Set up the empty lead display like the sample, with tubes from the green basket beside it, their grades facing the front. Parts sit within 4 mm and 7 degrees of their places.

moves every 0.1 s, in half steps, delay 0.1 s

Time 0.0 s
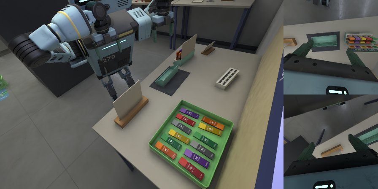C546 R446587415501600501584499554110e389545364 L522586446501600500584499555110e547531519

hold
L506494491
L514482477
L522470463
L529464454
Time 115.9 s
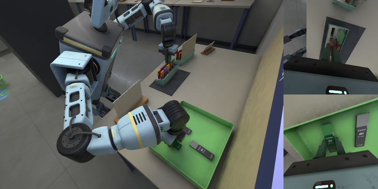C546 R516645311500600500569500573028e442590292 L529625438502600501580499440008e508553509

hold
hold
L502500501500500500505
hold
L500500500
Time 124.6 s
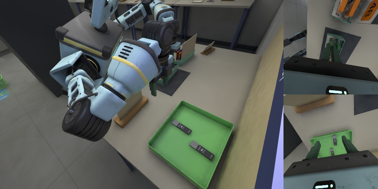C546 R508593346500600500565500576070e455569298 L534626446502600501580499441008e507555516

hold
hold
L500494500
L501468498
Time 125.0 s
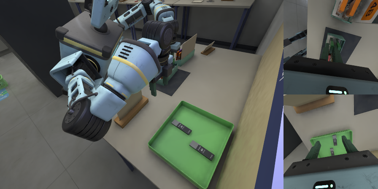C546 R508594346500600500565500576070e455569298 L534625446502600501580499441013e507555516

L498440493
L484426475500498500500e488462482
L472426457499496502500e488458468
L468428450499494502500e488460460
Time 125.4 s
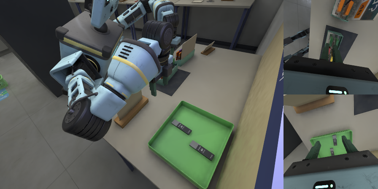C546 R508593346500600500565500576070e455569298 L531611441502600500581499442013e505547512

L466430448499494502521e489464458
L466428448500494500500e486462453
L466430448500494500500e486468453
L471440455499494502500e496488460
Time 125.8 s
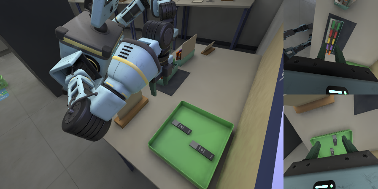C546 R508594346500600500565500576070e455569298 L525597431501600500584499445034e502540503

R500500500 L476452465499496502500e500496469
L489474480e501500482
L496492493
L500500500
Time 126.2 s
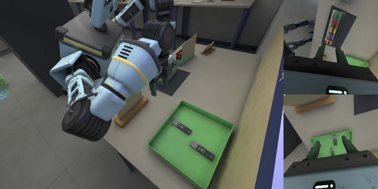C546 R508594346500600500565500576070e455569298 L521588424500600500585500447034e502539498

hold
hold
B497497499
B493492497
B488486494
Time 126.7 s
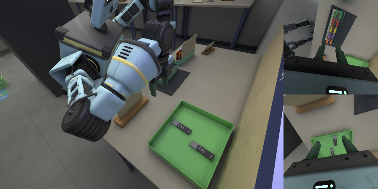C546 R505594344500600500566500575070e453569297 L519589422500600500585500447034e501539497

B484480491
B479475489
B476472488
B473469487
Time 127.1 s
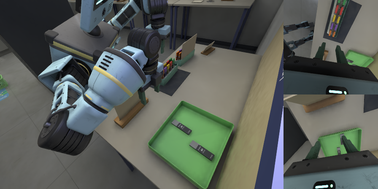C546 R494594332500600500568500574070e439569287 L510589410500600500583500444034e493539485

B471466485
B469465484
B469464484
B469465485
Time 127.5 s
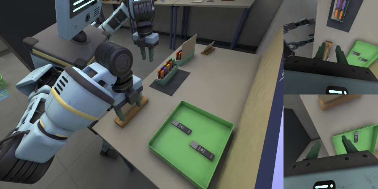C546 R474594315500600500571500570070e417569272 L493589392500600500580500441034e480539467

B471466486
B473468486
B476472487
B479476489
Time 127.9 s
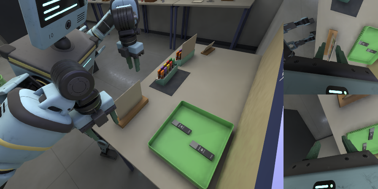C546 R455594300500600500574500567070e397569259 L478588376500600500578500437034e468539452

B483481492
B488486494
B493491496
hold
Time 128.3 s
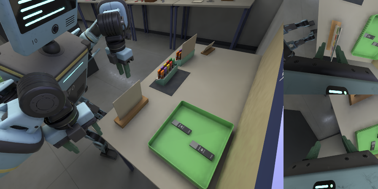C546 R445594293500600500575500566070e387569254 L470588369500600500577500436034e462539445

hold
hold
hold
hold
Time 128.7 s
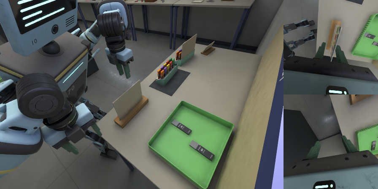C546 R446594293500600500575500566070e387569254 L470589369500600500577500436034e462539445

hold
hold
L501504496500500500493
L501524473501500502500
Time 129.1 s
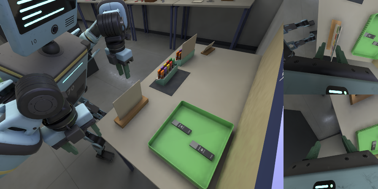C546 R446594293500600500575500566070e387569254 L470589368500600500577500436032e462540445

L501546449503498503500
L500564444505498503495
L501570459e506530454
L499568481e508526477
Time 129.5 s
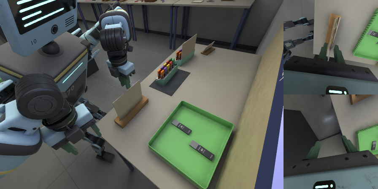C546 R446594293500600500575500566070e387569254 L470601358498600503577504436022e464546433

L499558498e510522494
L499534502
L500510500
hold
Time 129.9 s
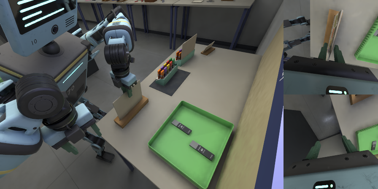C546 R446594293500600500575500566070e387569254 L470609358498600503577503436022e465549433

L500500500499500502493
hold
L500500500500500500494
hold
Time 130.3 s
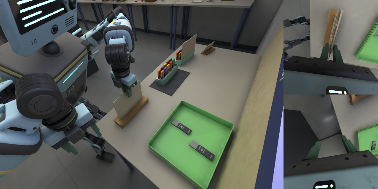C546 R446594293500600500575500566070e387569254 L470609358497600502577504436008e465549433

L498498499500500500497
L500500500
L500500500500500500497
hold
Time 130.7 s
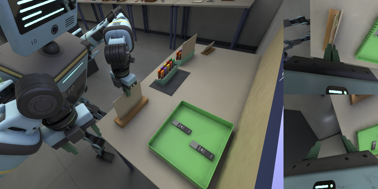C546 R446594293500600500575500566070e387569254 L470609358497600502577504436003e465549433

hold
L502470499500500500504
L508442502
L530442518501498498500
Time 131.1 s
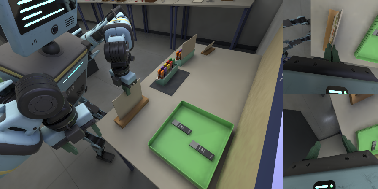C546 R446594293500600500575500566070e387569254 L471602358497600503577504437003e464547433

L559458536e501486529
L578470548499498498500e505492536
L584478551e507500535
L585482554501500496500e508506531
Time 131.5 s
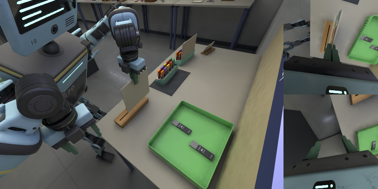C546 R446594293500600500575500566070e387569254 L488595369499600502578502438003e465546440

L583482553501498496500e507506527
L581484553e506506522
L583484555499498496500e506506522
L577488562e507508529
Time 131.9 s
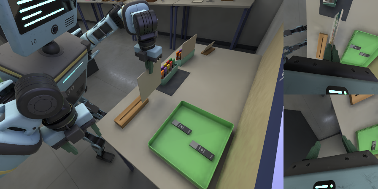C546 R446594293500600500575500566070e387569254 L506592381501600502579500439003e467547445

L571490569e506510533
L564494577501498498500e504506538
L559498580499498496500e502504546
L556498583
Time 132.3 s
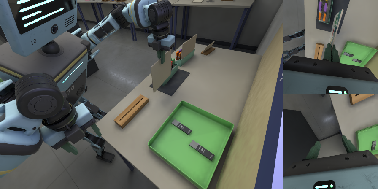C546 R446594293500600500575500566070e387569254 L519591398503600501579499439003e468549453

L556498585501498496500
L556500583501498496500
L554500583e501510529
L547500573499500498500e500504523
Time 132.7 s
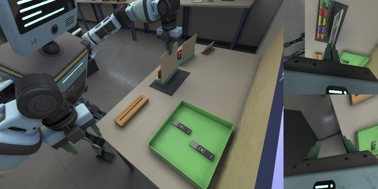C546 R446594293500600500575500566070e387569254 L529591415504600502580498440003e468551461

L536498557
L520500532501498498500
L508500510
hold
